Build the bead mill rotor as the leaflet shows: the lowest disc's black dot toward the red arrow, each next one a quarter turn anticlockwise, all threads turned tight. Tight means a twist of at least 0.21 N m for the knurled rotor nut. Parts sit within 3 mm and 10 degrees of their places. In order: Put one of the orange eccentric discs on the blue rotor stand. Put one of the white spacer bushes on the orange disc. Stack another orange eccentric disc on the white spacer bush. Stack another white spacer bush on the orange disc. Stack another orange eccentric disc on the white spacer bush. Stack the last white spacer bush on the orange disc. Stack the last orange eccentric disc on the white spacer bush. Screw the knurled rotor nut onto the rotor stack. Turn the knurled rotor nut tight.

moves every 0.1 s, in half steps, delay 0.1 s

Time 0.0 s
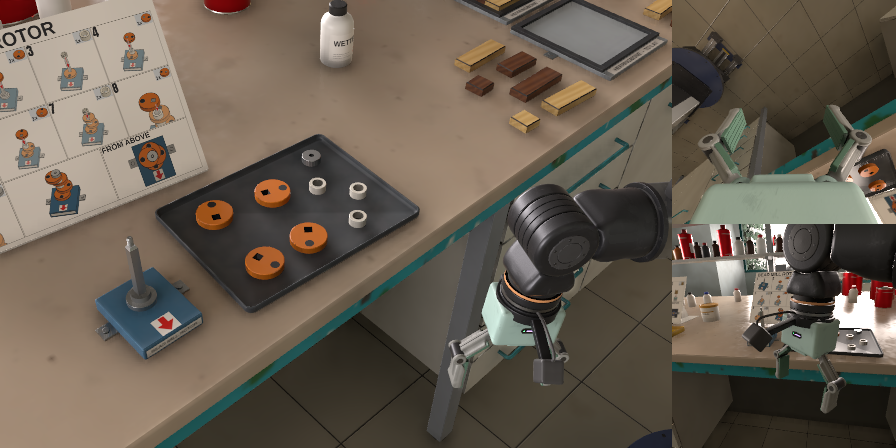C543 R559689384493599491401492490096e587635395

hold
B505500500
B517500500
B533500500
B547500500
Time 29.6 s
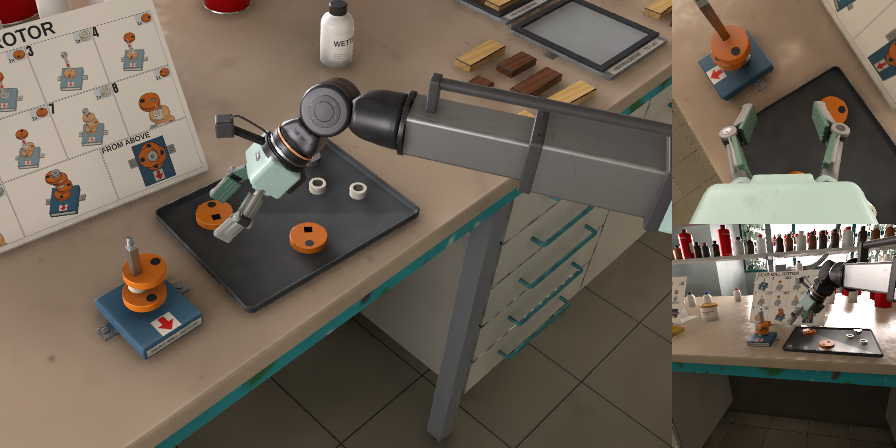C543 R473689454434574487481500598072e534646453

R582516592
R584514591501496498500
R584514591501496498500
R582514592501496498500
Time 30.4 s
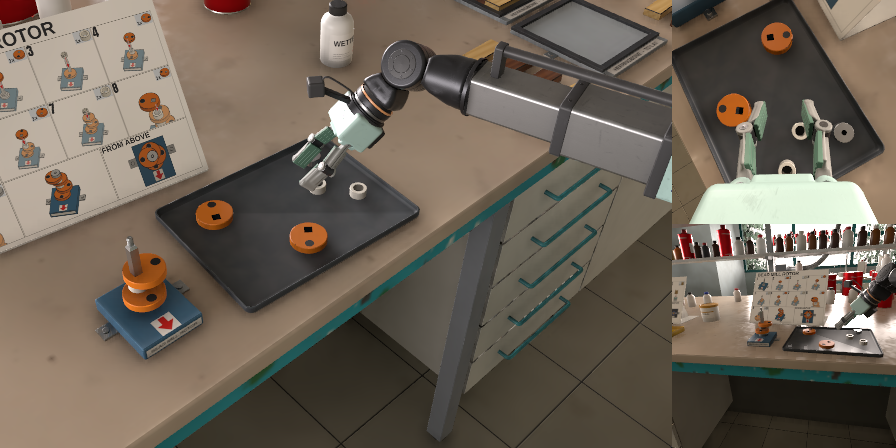C543 R502694486435575485477500597046e560651482

R525504527
R511502512
hold
hold
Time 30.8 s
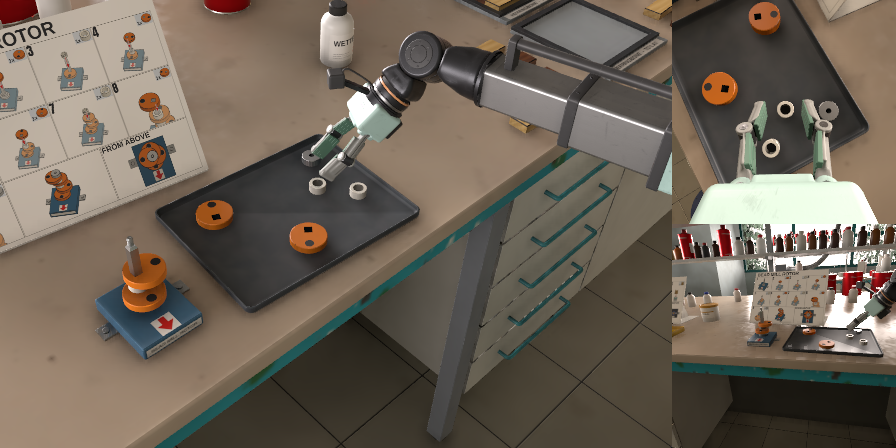C543 R508695493436575484476500597046e565651487

R496508499
R491518499
R487534498
R485544497
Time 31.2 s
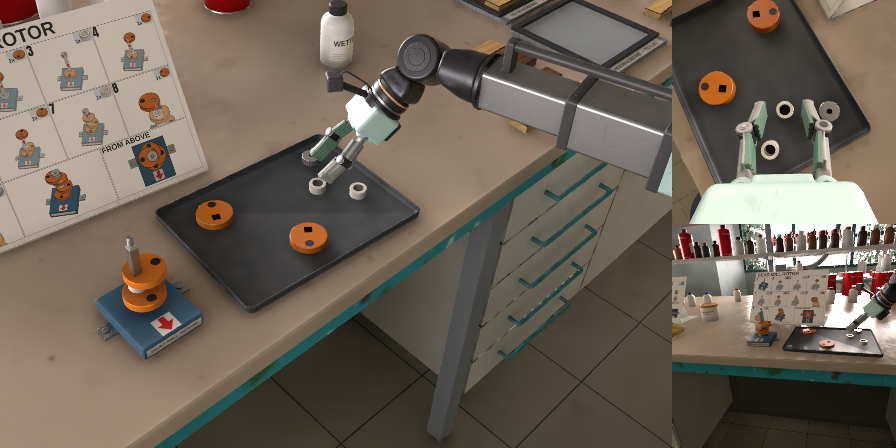C543 R507697493436575484476500597046e564652487

R489542498
R494534498
R498522499
R500512500
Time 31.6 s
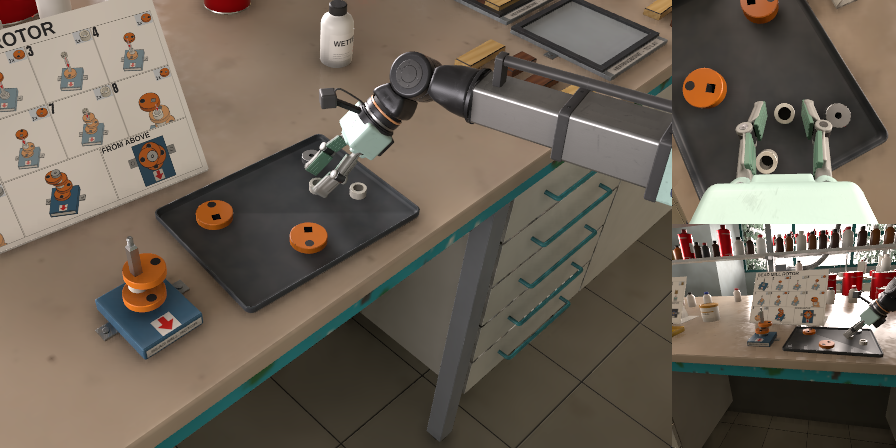C543 R505704492436575484476500597046e562659487

hold
hold
R500500500498500499471
hold
hold
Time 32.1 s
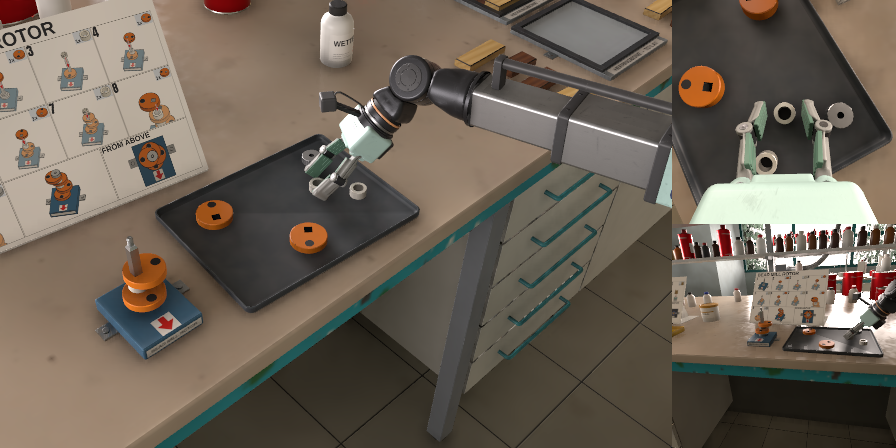C543 R505705492436575484476500597046e562660487

hold
hold
hold
R500498500500500500490
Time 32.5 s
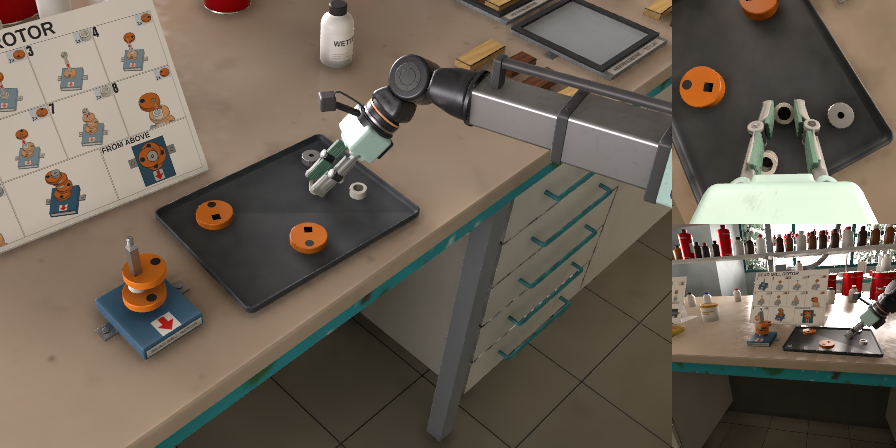C543 R505705492436575484476500597025e562660487

R500490500
R498474499
R493450493
R482428480502502501500
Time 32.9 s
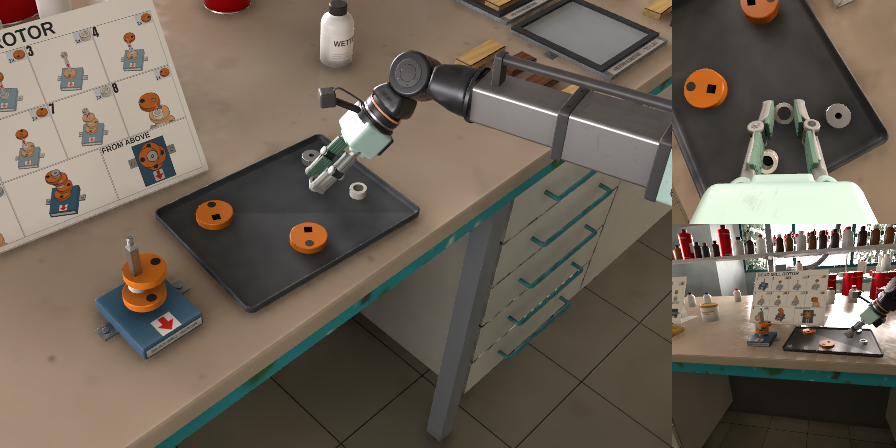C543 R505702492436575484476500597025e562658487

R462426457
R443434435500504500500
R427446419
R421452413500504500500
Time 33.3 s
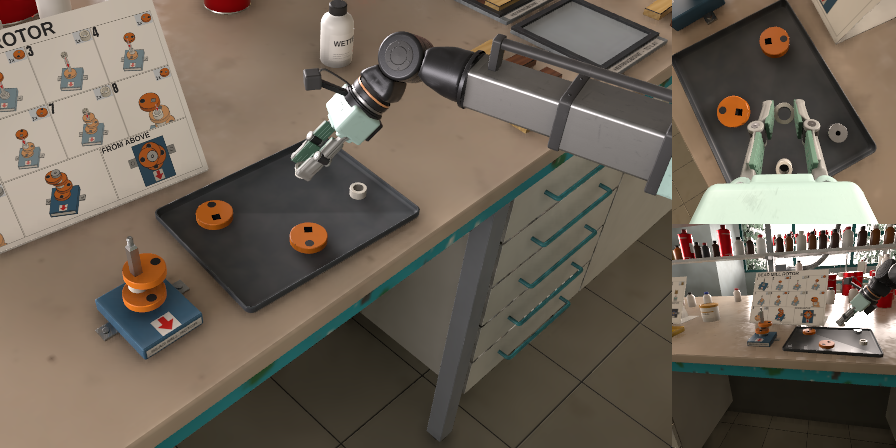C543 R498690484436575485477500597025e557648481

R421454413
R421454413
R421456413499502502500
R421456410499504502500
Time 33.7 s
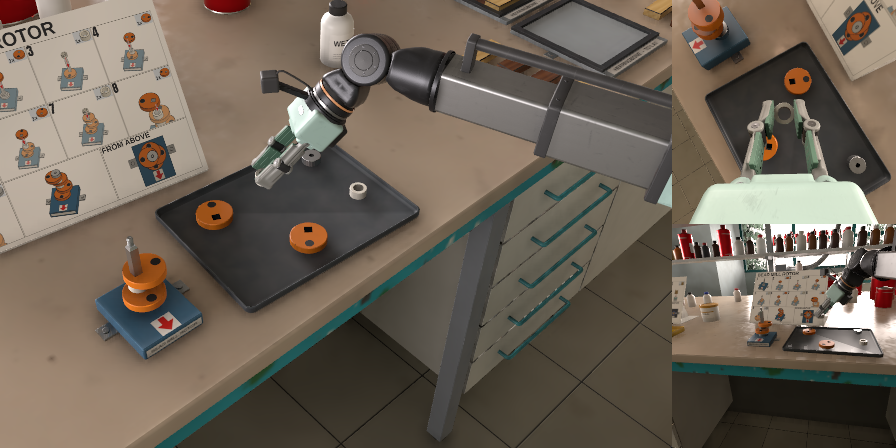C543 R484682468436576486479500598025e544641468

R423456411
R423456411500504500500
R421458413
R420458412
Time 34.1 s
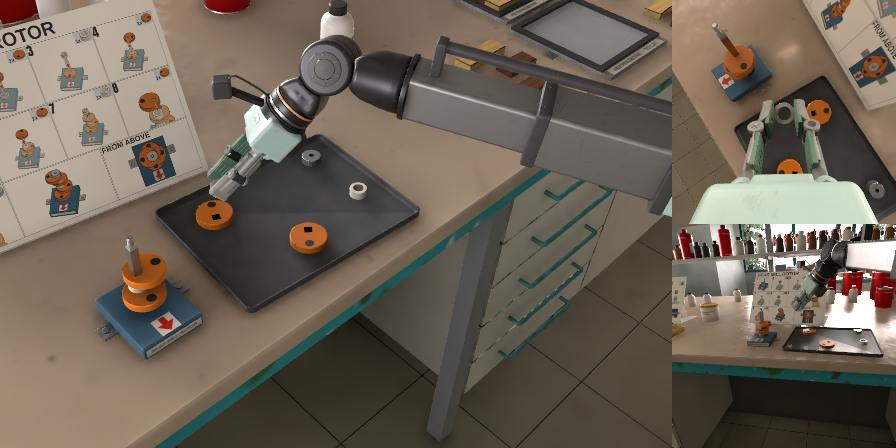C543 R470674453436576488481500598025e532634454

R419466409499502502500
R419476409499504502500
R423486414
R430494421
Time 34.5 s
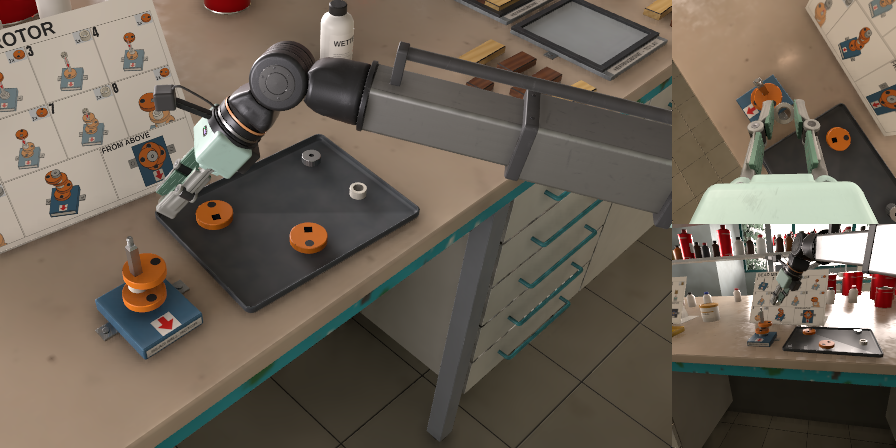C543 R455668437435575489483500599025e518628440

R448498441500502500500
R465500459
R484500482
R493500493
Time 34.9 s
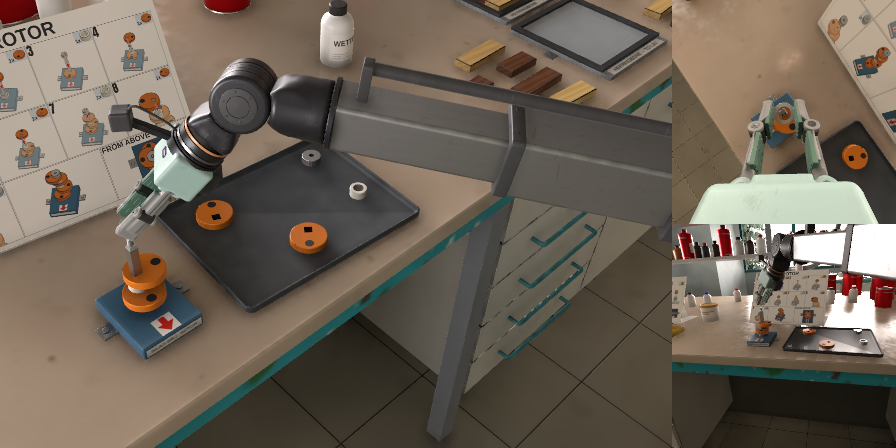C543 R446668427435575490484500599025e508628429

hold
hold
hold
R500512500
R500524500
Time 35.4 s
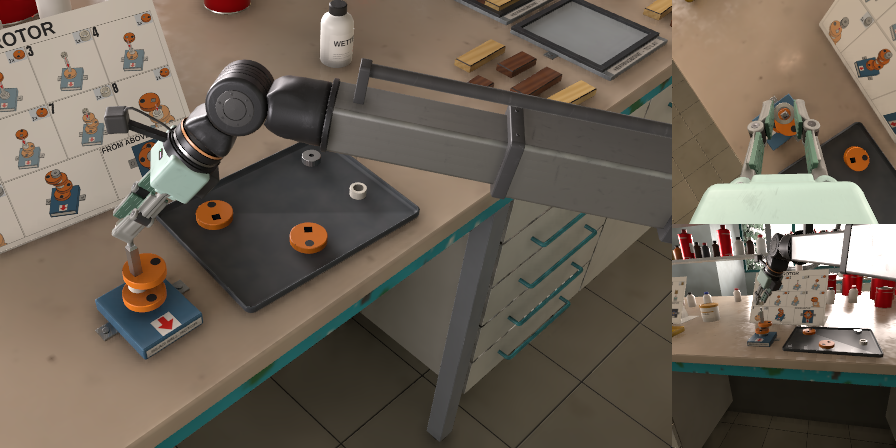C543 R446668426435575489484500599025e507628429

R500540500
R500548500
R500562500
R500568500
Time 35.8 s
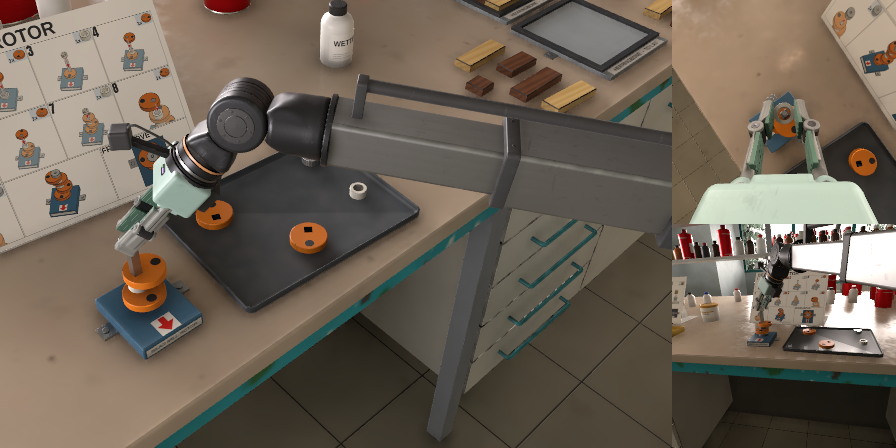C543 R445675426435575489484500599025e507633429

R500562500
R500548500
R502530501
R500516500
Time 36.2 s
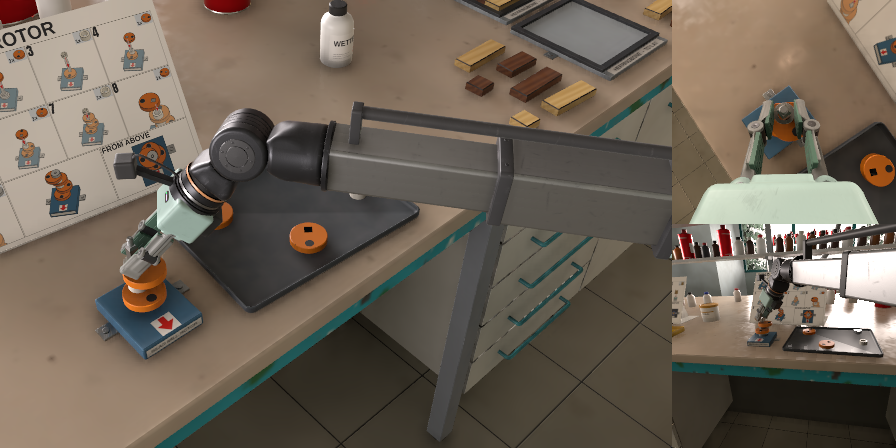C543 R445684426435575489484500599025e507642429

R500506500
hold
hold
R500502500500500500517
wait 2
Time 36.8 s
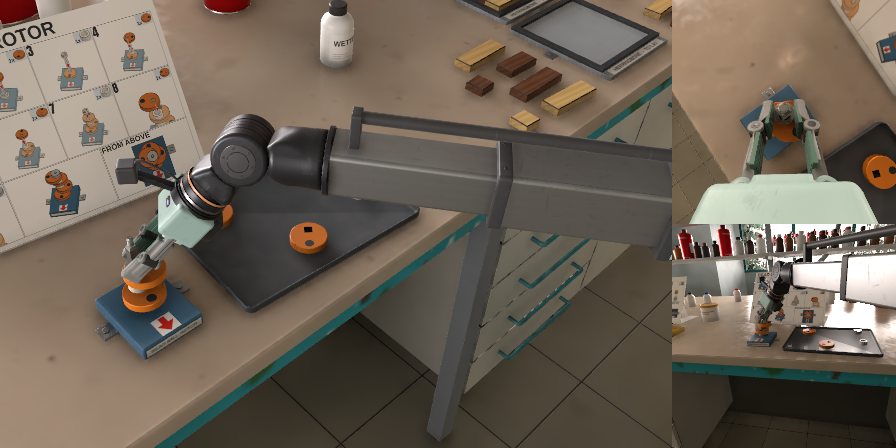C543 R445686426435575490484500599025e507644429

hold
hold
hold
R506496502
R515492503500502500500
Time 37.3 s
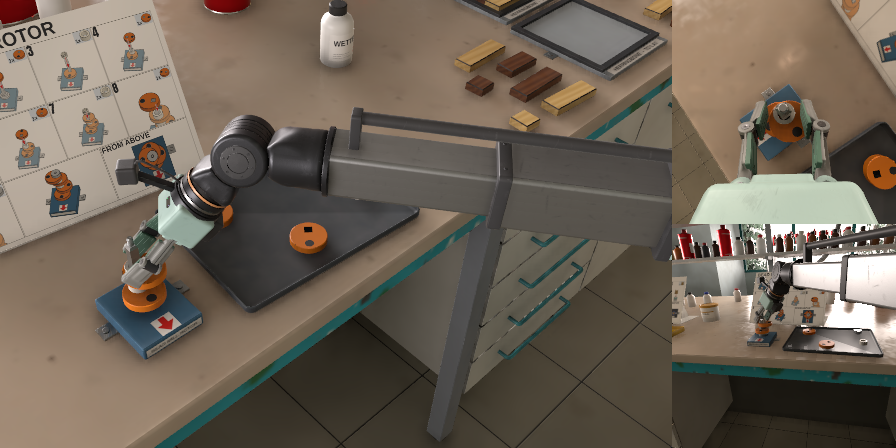C543 R446687426435575490484500599042e507644429

R535486512500506500500
R557480522499510502500
R568486549501512503500
R561502578501514503500
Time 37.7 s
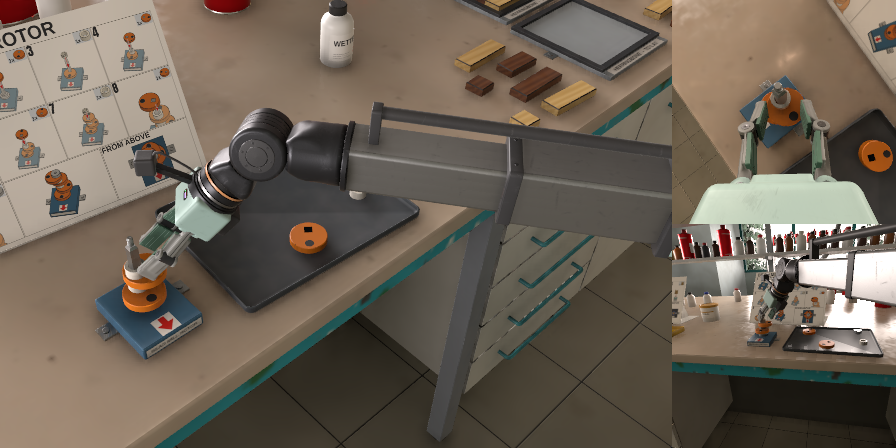C543 R452684429434575492488500599042e513642429

R546520604501516503534
R535532616499516502500
R530536620501516503500
R527536620501516503500
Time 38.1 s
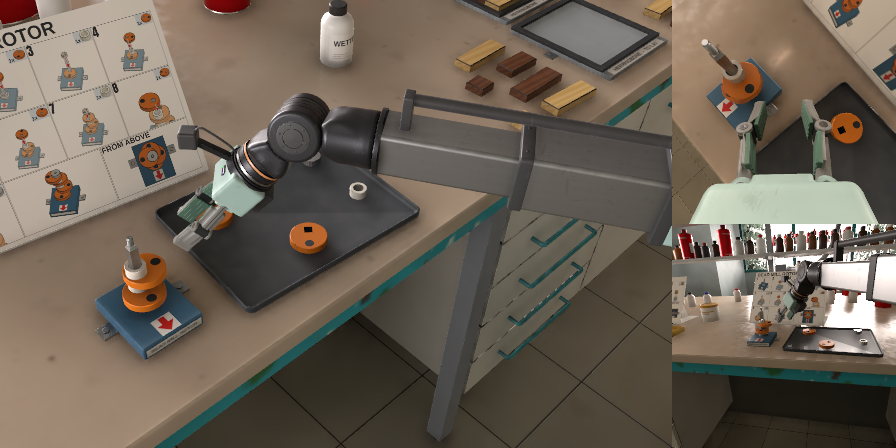C543 R461687447432574498497500600054e523645440

R526536615501516503500
R525532606501516503500
R521526587502512501500
R515520563500510500500
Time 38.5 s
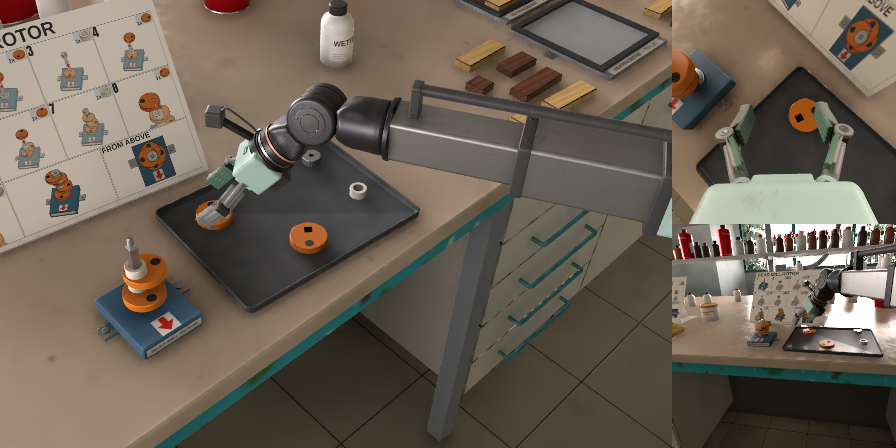C543 R466693467431572505507500600076e528651455

R509512537500506500500
hold
hold
R500500500
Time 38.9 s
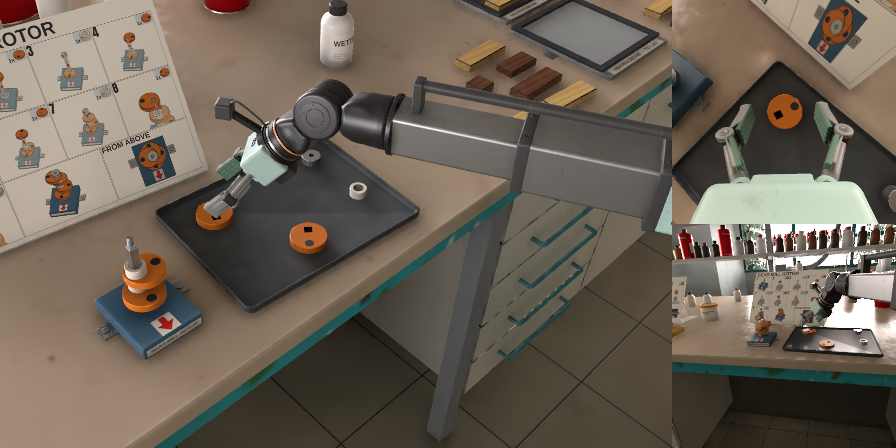C543 R467695473431572507510500599076e530653461

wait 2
R497510501
R493520500
R487534501
R486542500
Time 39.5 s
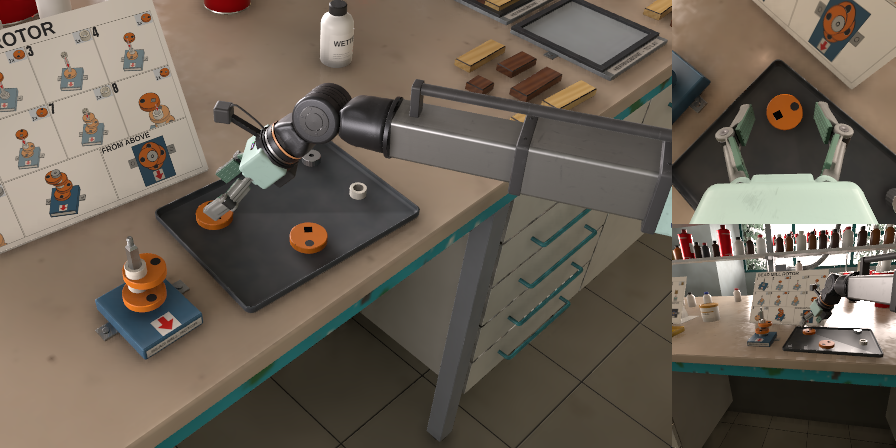C543 R466698473431572507510500599076e529655461

R490542500
R496534499
R499520502
R500512500
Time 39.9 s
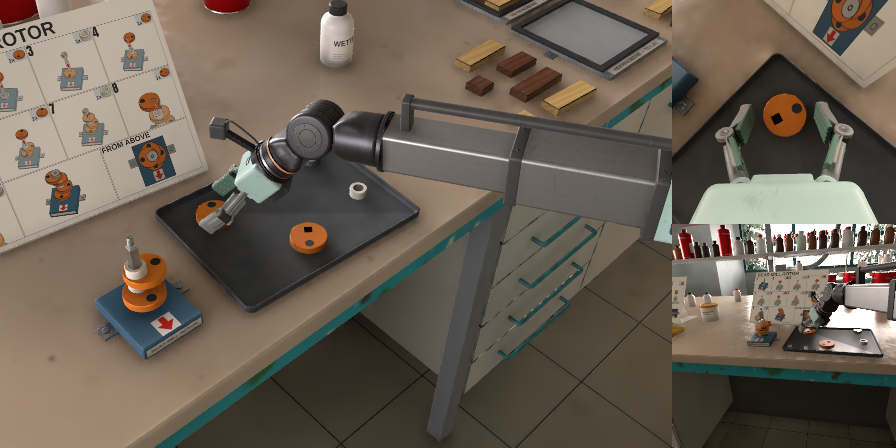C543 R465704473431572507510500599076e527661461

hold
hold
R500500500500500500471
hold
hold
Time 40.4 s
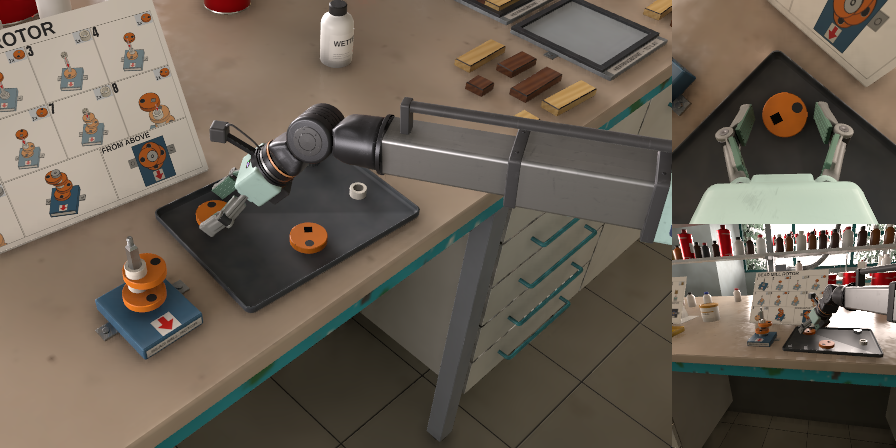C543 R465705473431572507510500599076e527662461

hold
hold
R500502500
R500500500500500500490
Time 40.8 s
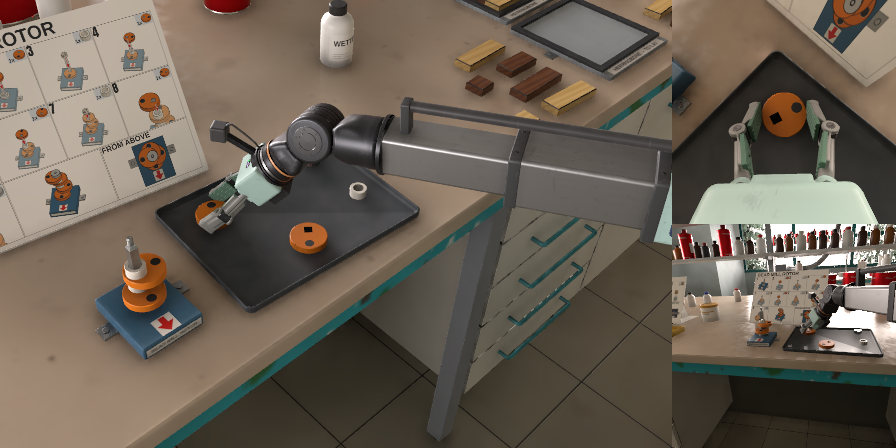C543 R465705473431572507510500599057e527662461

R500490500500498500490
R500476500500496500500
R497448493500490500500
R492424483500486500500
R481410460500482500500
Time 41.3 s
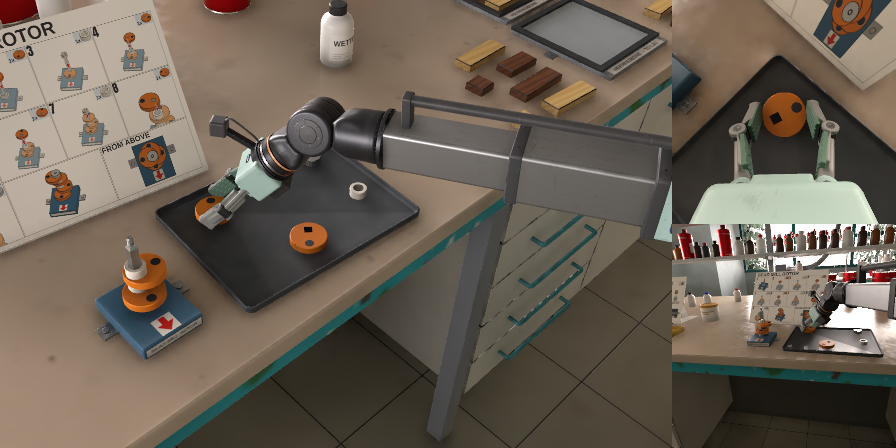C543 R465702473431572505508500600057e527659461

R471410439500480500500
R464414422500478500500
R459416414500478500500
R457420410500478500500
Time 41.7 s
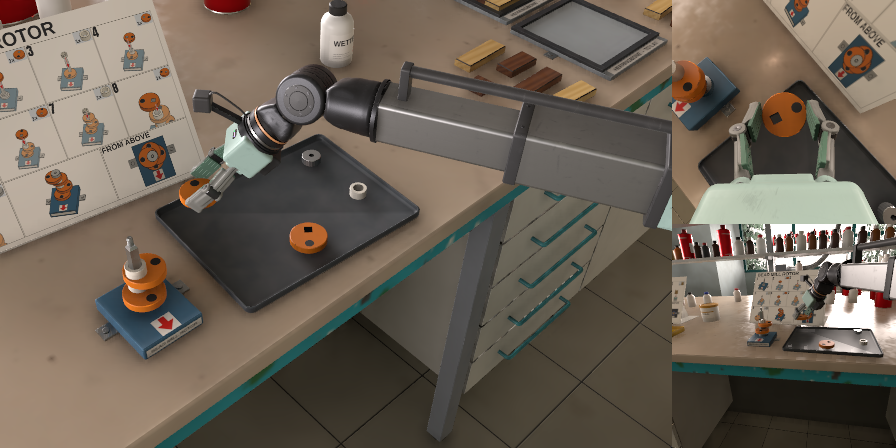C543 R460686464431572498496500600057e523645457

R455424409500478500500
R453436403499478502500
R452450400499478502500
R452470400499480502500
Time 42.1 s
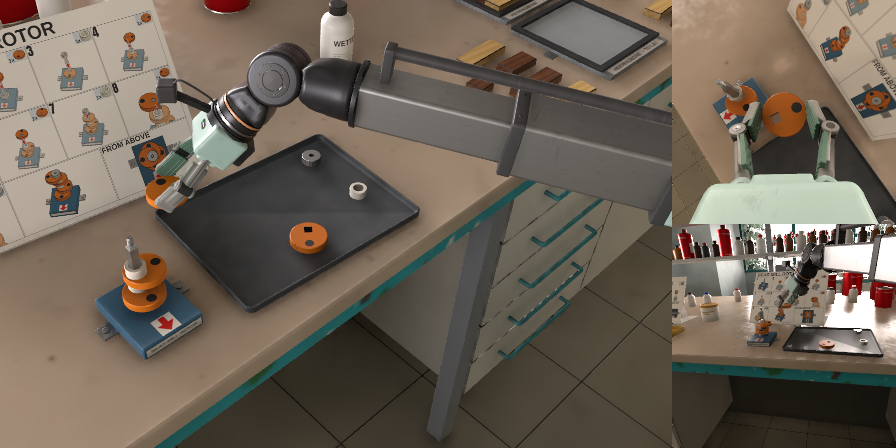C543 R452672448432573488483500598057e515633448

R456484408500482500500
R468496430500486500500
R479500452498490499500
R490502476
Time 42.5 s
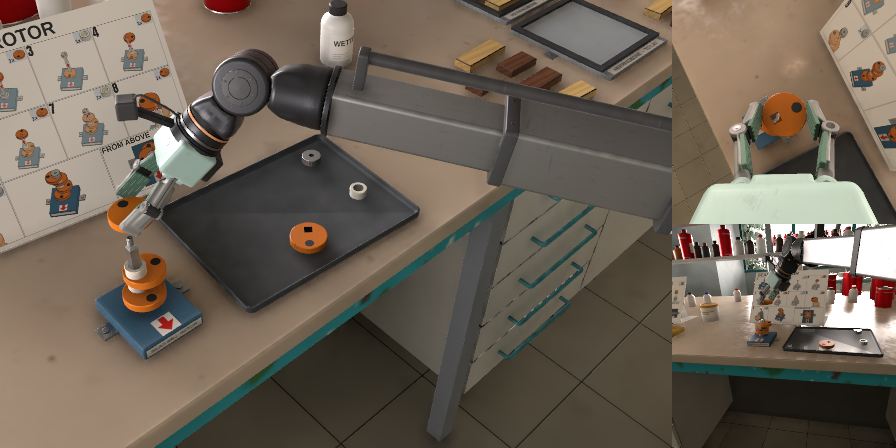C543 R445668431434572481472499596057e507629437

hold
hold
hold
hold
R502510501
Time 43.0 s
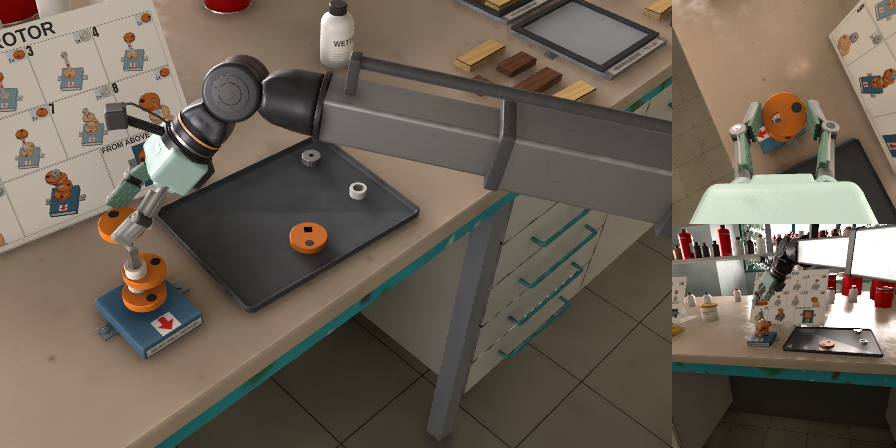C543 R443668428435573479470500595057e505630436

R502520501
R501534503
R499540502
R500548500
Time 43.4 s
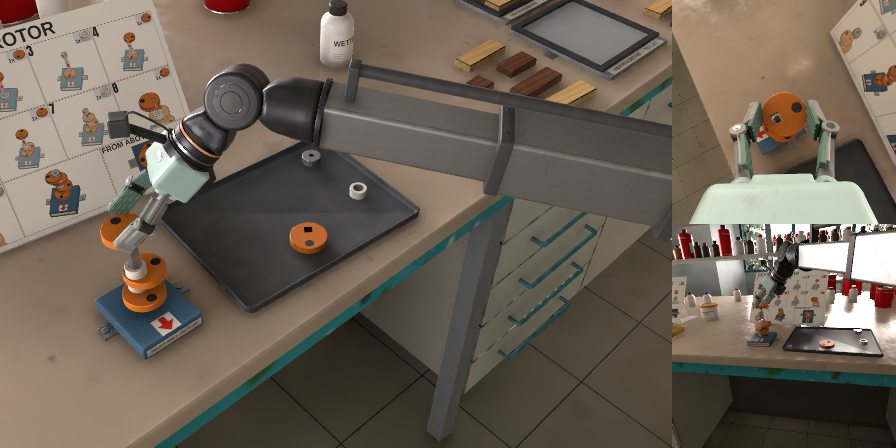C543 R443673428435573479470500595057e505632436

R500552500
R501548498
R500538500
R500524500
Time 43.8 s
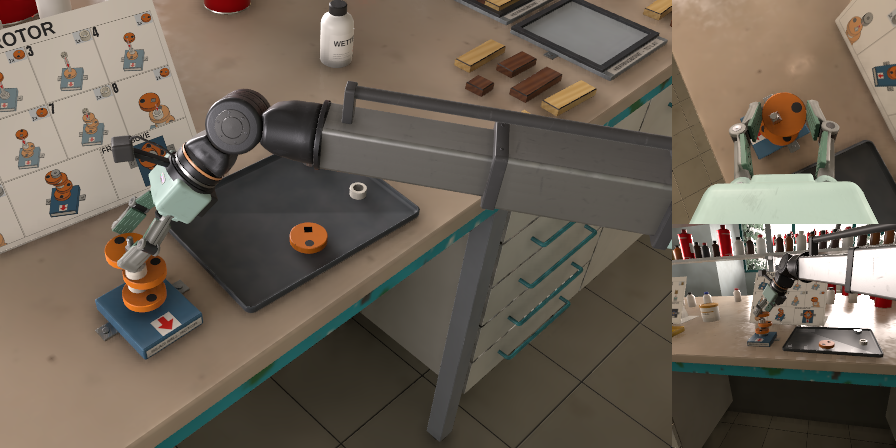C543 R443681428434572479470500595057e505640436

R500514500
hold
hold
R500502500500500500515
hold
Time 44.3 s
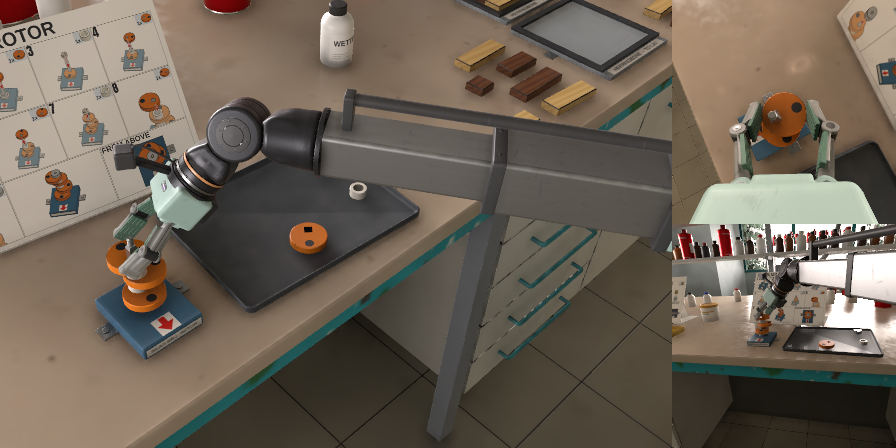C543 R443683428434572479470500595057e505643436

hold
hold
hold
hold
R506498502
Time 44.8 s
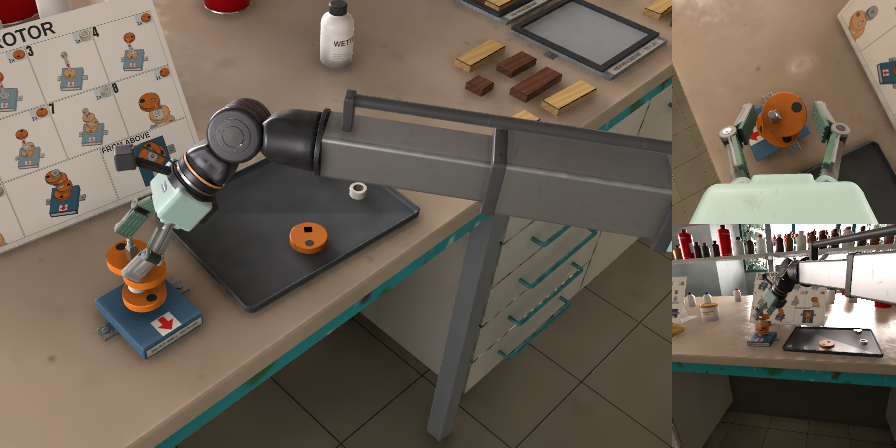C543 R443684428434572479470500595072e505643436

R517492504
R535486512
R559478523501502498500
R581482541
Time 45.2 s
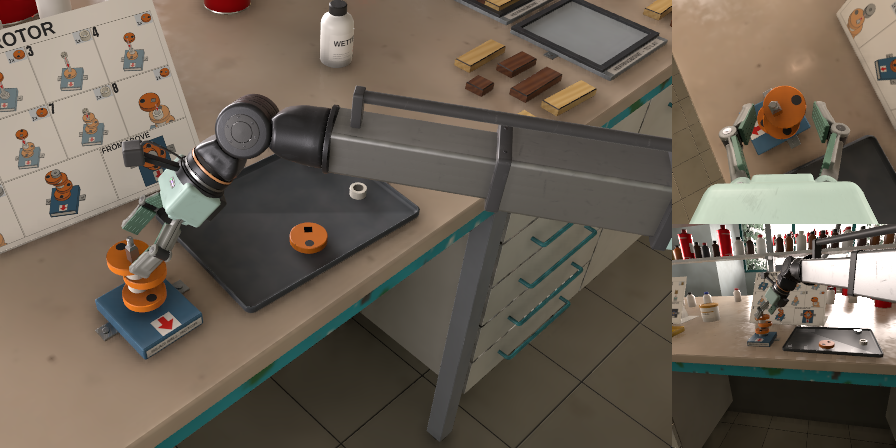C543 R447682429434572479470500595072e508642436

R596492558501502498500
R600506570501502498500
R597516578
R596520580501502498500
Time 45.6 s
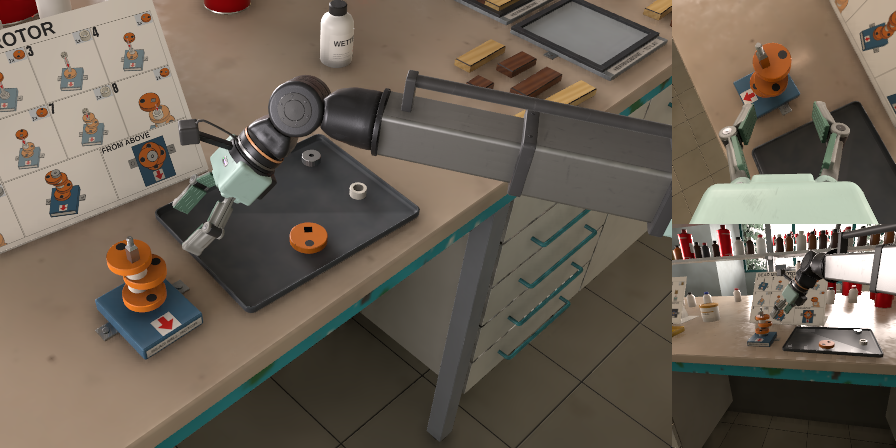C543 R464681440435573480471500596072e523640443

R595522581499502497500
R597524581501502496474
R596524580
R596522580502502497500
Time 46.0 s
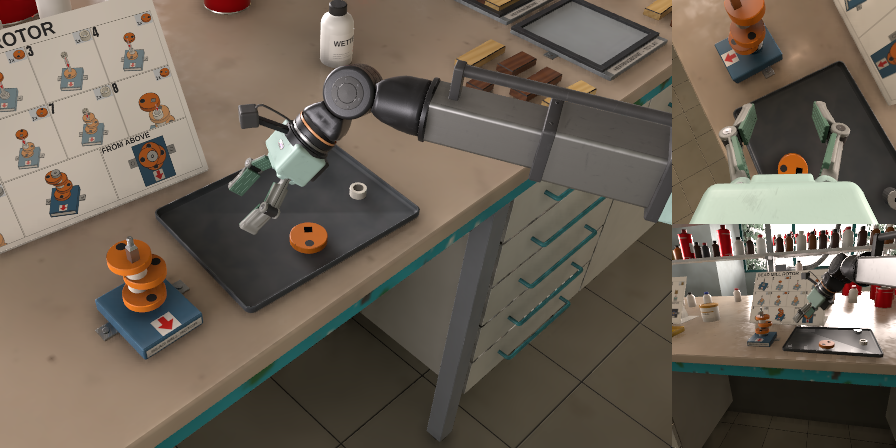C543 R481685454436574481472500596072e539643455

R595522581
R596522582501504498500
R596522582499504497500
R597522581
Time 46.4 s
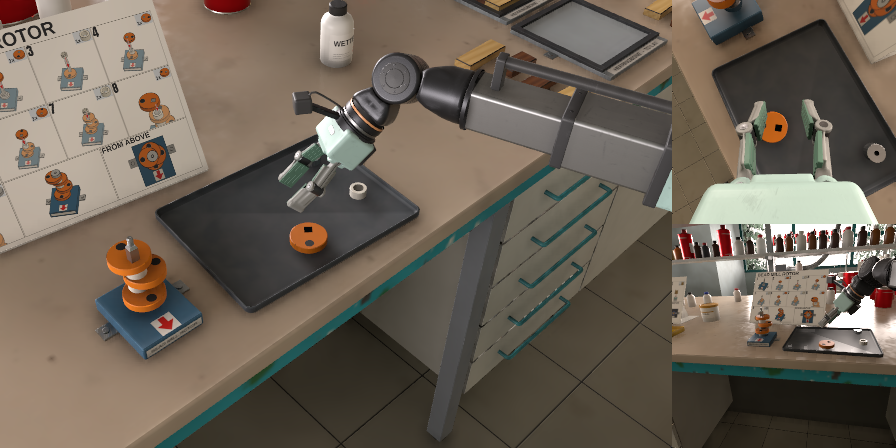C543 R498689469436575483474500596046e555646466

R596524580501502496500
R593522577
R586520573502502497500
R570516560
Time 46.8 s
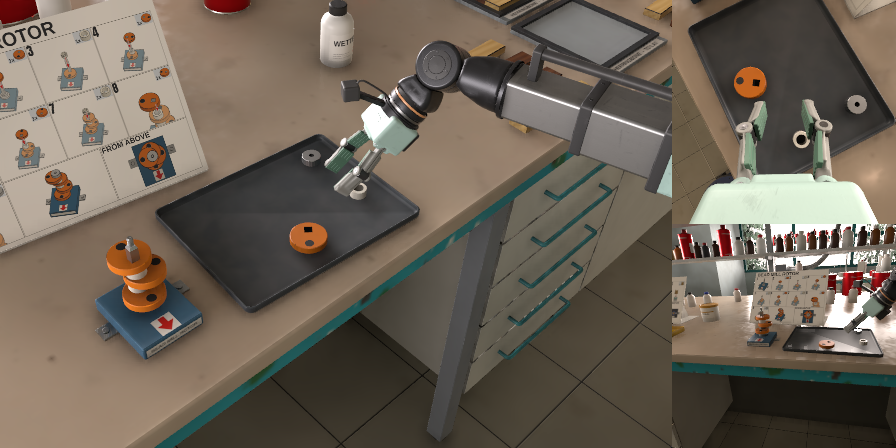C543 R513692481437576483475500597046e570649477

R550512544
R529508525
hold
hold
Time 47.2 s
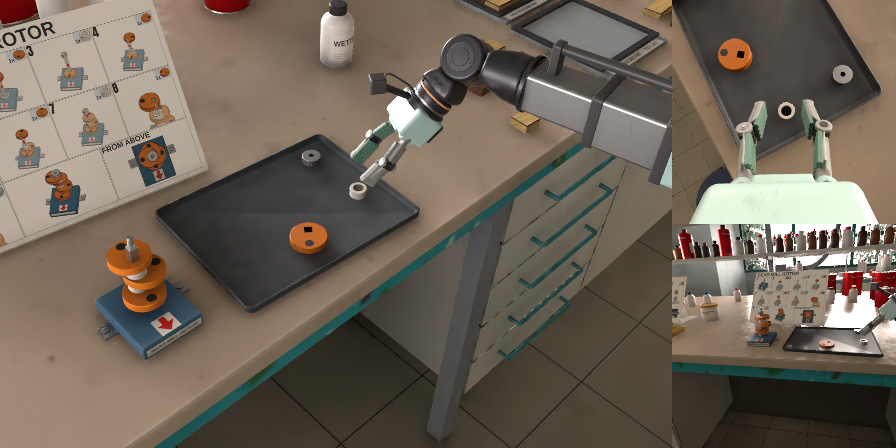C543 R524695490437576484475500597046e579651484

hold
R497508501
R493518500
R488534499
R487544498
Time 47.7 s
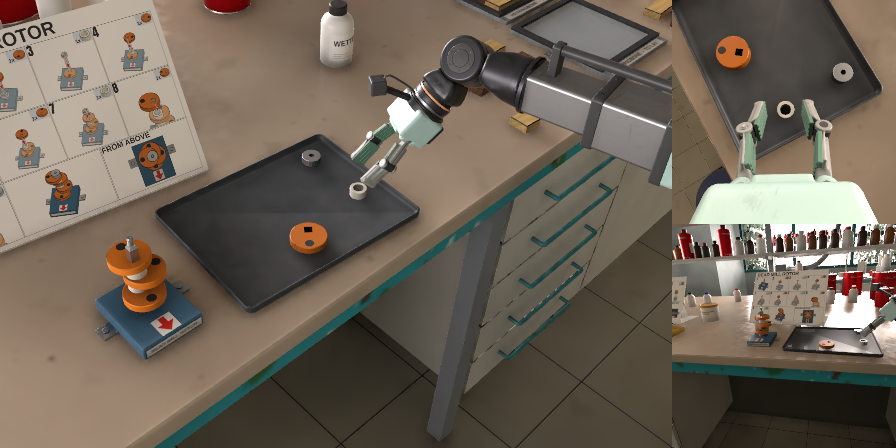C543 R524696490438576484475500597046e579652484

R489542498
R494534498
R498520499
R500512500
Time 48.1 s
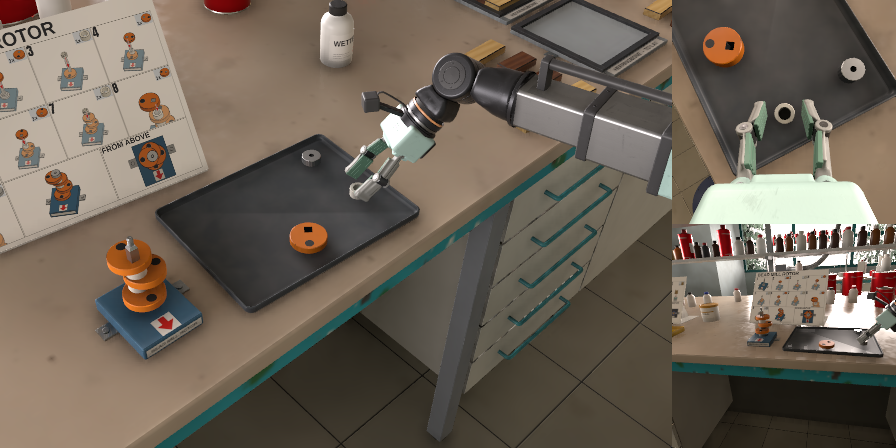C543 R522703490437576484475500597046e577658484

hold
hold
R500500500500500500471
hold
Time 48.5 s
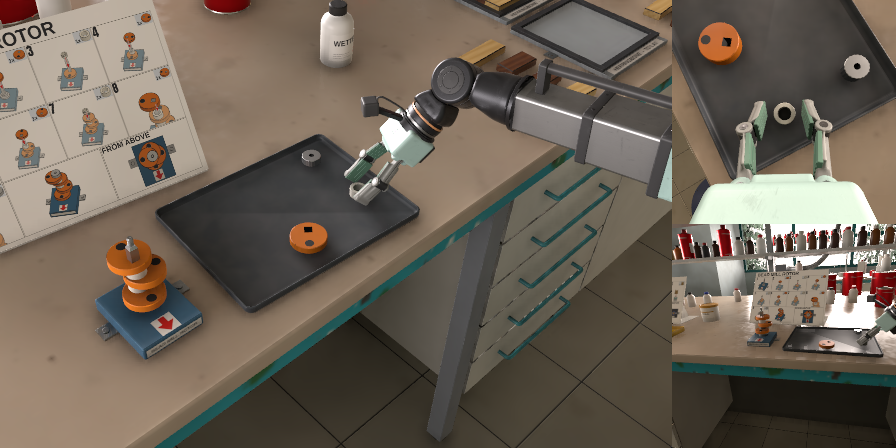C543 R522705490437576484475500597046e577659484

hold
hold
hold
hold
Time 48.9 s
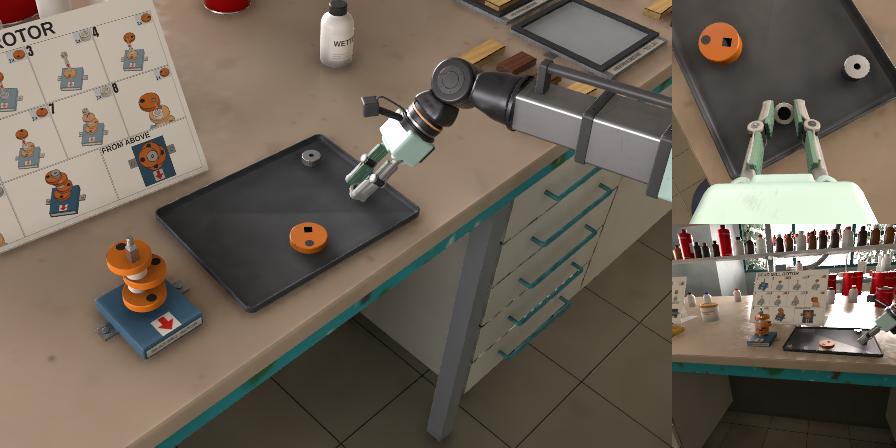C543 R522705490437576484475500597025e577659484

R500498500500500500490
R500488500500500500490
R498470499
R488444489
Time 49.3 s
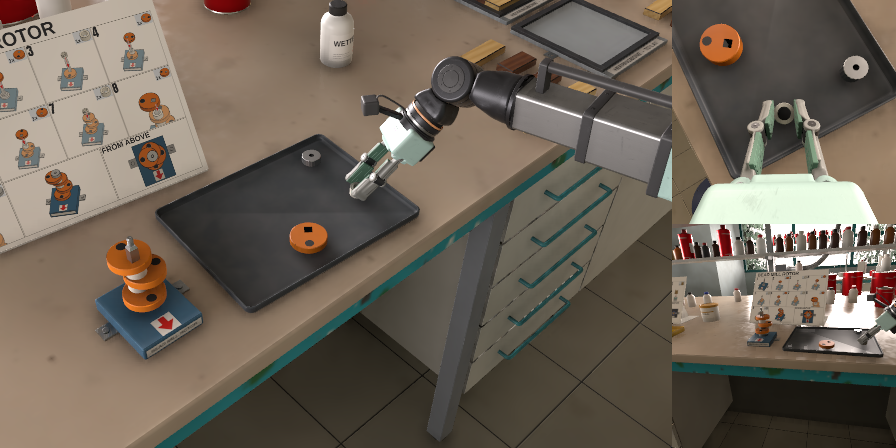C543 R522704490437576484475500597025e577659484

R471424475
R445424453
R421438434
R406450422
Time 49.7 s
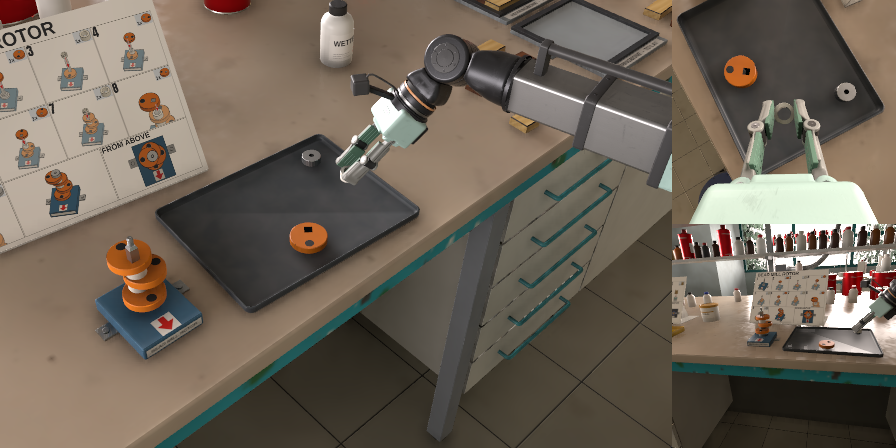C543 R516691485438577484475500597025e573649481

R401456418500500500500
R402456416
R402458416
R400458415
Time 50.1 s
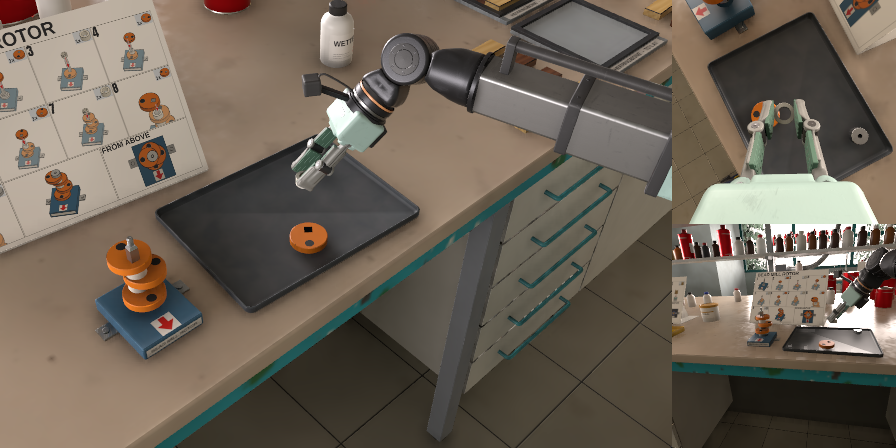C543 R498683470438577484475500597025e557642469

R400458415
R400456415
R402458416
R402458416
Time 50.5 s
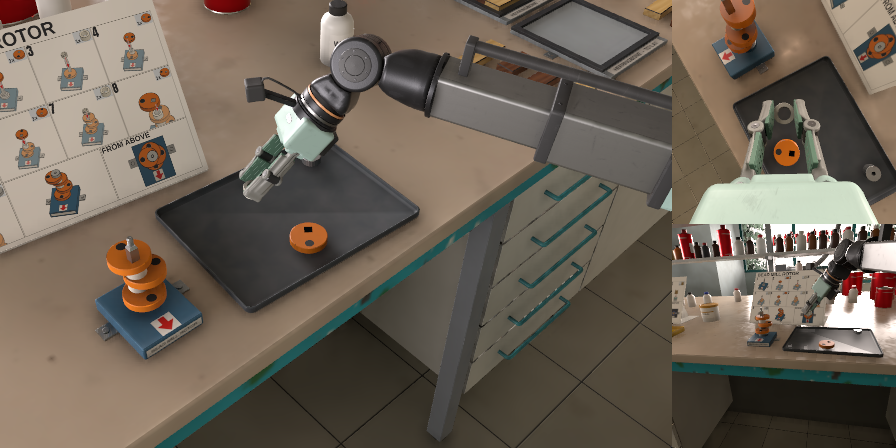C543 R480676455438577484475500597025e541635457

R400460415
R400466415
R398472416
R403482419
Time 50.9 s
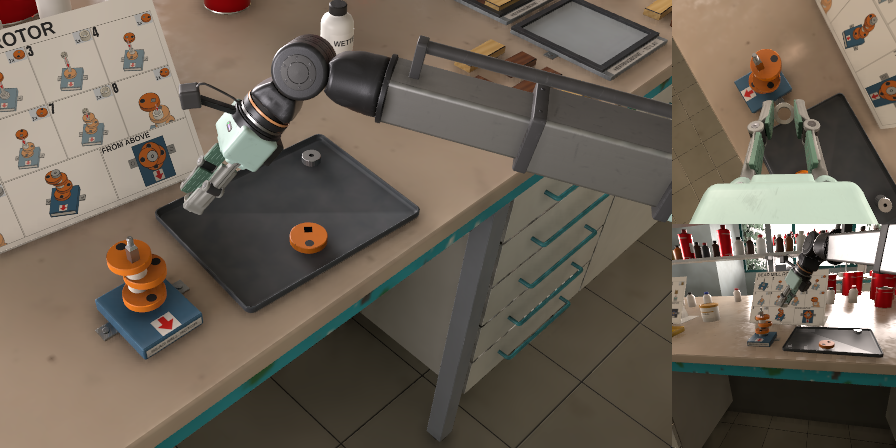C543 R462669440438577484475500597025e524629445

R411492425
R433498442
R457502461
R477500480
